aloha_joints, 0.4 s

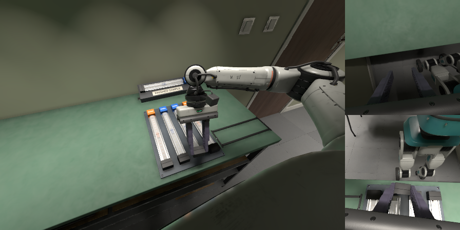R joints 82 53 -88 110 -68 98 -110, 306 -211 88, -48 11 -87, 20 98 1, 43. L joints 108 101 -92 134 98 -103 29, 265 400 153, 0 0 -100, -9 -100 0, 53. Torso joints 387. Base. Head -24 46. Camera 143 -33 498, 63 -29 -72, -41 -91 0
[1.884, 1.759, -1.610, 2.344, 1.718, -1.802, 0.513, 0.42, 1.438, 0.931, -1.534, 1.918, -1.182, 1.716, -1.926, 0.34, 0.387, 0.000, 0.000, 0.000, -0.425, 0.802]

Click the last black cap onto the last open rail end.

[1.884, 1.760, -1.611, 2.345, 1.716, -1.801, 0.513, 0.42, 1.396, 0.946, -1.593, 1.918, -1.265, 1.703, -2.065, 0.26, 0.388, 0.000, 0.000, 0.000, -0.424, 0.802]
